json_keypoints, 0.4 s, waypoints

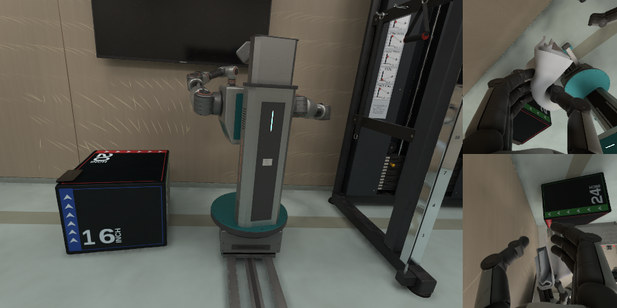R 585 -201 633, 15 80 -57, -98 19 0, 36, tips 0 -28 145, 23 26 146, 0 26 146, -23 26 146. L 594 -13 769, 0 0 -100, -83 -56 0, 16, tips 0 16 145, 23 -15 147, 0 -17 147, -23 -15 147. Base. Camera -1141 447 944, 92 -26 -29, -25 -97 6
{"right": {"points": [566.8, -297.2, 701.8, 612.5, -205.9, 632.7, 557.6, -195.4, 632.9], "thumb": [0.0, -27.6, 144.8], "index": [23.0, 26.0, 146.3], "middle": [0.0, 26.0, 146.3], "ring": [-23.0, 26.0, 146.3]}, "left": {"points": [593.3, -12.8, 888.6, 578.7, -23.0, 768.6, 608.6, -3.0, 768.6], "thumb": [0.0, 16.3, 145.2], "index": [23.0, -14.8, 146.8], "middle": [0.0, -17.3, 147.2], "ring": [-23.0, -14.9, 146.9]}, "base": [0.0, 0.0, 0.000]}

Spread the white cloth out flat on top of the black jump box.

{"right": {"points": [565.7, -297.5, 701.7, 612.7, -207.0, 632.5, 557.4, -195.8, 632.5], "thumb": [0.0, -28.3, 144.9], "index": [23.0, 26.6, 146.6], "middle": [0.0, 26.6, 146.6], "ring": [-23.0, 26.6, 146.6]}, "left": {"points": [593.0, -13.8, 889.1, 579.7, -22.9, 769.1, 606.8, -4.6, 769.2], "thumb": [0.0, 13.6, 144.3], "index": [23.0, -13.7, 145.7], "middle": [0.0, -15.0, 146.3], "ring": [-23.0, -15.4, 146.7]}, "base": [8.0, -1.2, 0.202]}
